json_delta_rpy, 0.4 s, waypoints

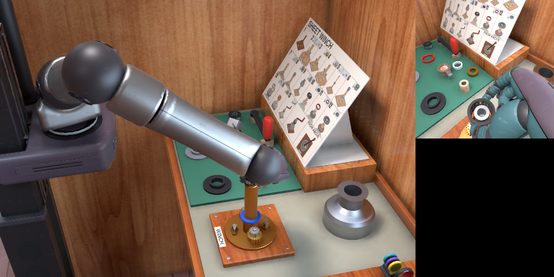R 458 -154 208, -29 50 -81, 86 50 0, 23, tips 14 20 125, 14 72 125, 6 45 62, -10 42 56, -22 42 51. Base. Camera 206 -1041 954, 14 81 -57, 98 -19 -3

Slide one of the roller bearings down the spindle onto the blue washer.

{"arm": {"position": {"x": 0.0, "y": -0.4, "z": -56.6}, "rotation": {"roll": -0.1, "pitch": -0.1, "yaw": 0.0}, "grip": 0.09, "thumb": {"thumb_x": 1.0, "thumb_y": 14.1, "thumb_z": -2.4}, "index": {"index_x": 1.8, "index_y": -13.5, "index_z": -2.9}, "middle": {"middle_x": 0.0, "middle_y": 0.0, "middle_z": -0.1}, "ring": {"ring_x": -0.2, "ring_y": 0.2, "ring_z": -0.1}, "little": {"little_x": 0.4, "little_y": 0.0, "little_z": -0.2}}, "base": {"forward": -0.2, "left": -0.1, "turn_left": 0.0}}
